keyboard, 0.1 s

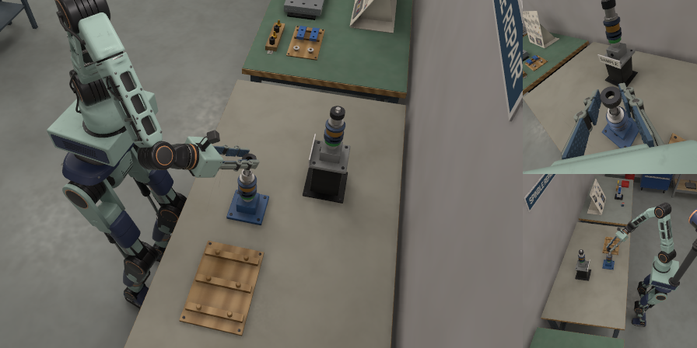R -41 961 852, 72 53 45, 54 -2 -84, 39. Base. Camera 2061, 0 77 64, 100 0 0

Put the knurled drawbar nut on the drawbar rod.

> a1 x10
